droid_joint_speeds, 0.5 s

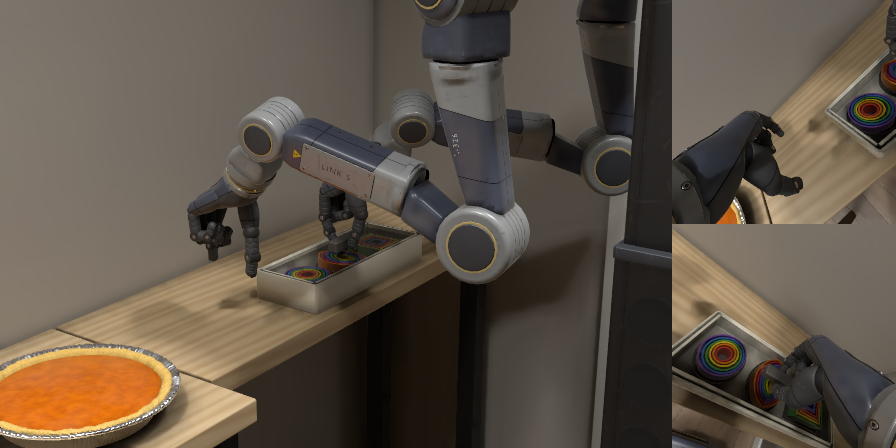R joints -26 1 -11 98 -24 -70 41, 419 -28 67, 1 1 -100, 100 -3 1, 10, tips 15 29 124, 16 65 126, 7 45 63, -10 43 56, -22 42 51. L joints -21 -3 31 109 15 -71 -21, 433 222 102, 0 0 -100, -98 20 0, 48, tips 15 -4 124, 15 -90 125, 6 -44 74, -10 -40 66, -21 -39 60. Torso joints 745. Base. Camera -519 1290 611, 56 -77 -31, -81 -58 -1

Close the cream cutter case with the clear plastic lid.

[0.00, 0.04, 0.00, 0.14, 0.03, -0.16, -0.07, 0.89, 0.000, 0.000, 0.000, -0.002, 0.000, 0.000, 0.000, -0.005, 0.018, 0.001, -0.005, 0.011, 0.001, -0.005, 0.014, 0.00, 0.00, 0.00, 0.00, 0.00, 0.00, 0.00, 0.50, 0.000, 0.000, 0.000, 0.000, 0.000, 0.000, 0.000, 0.000, 0.000, 0.000, 0.000, 0.000, 0.000, 0.000, 0.000, 0.000, 0.000, 0.000, 0.000]
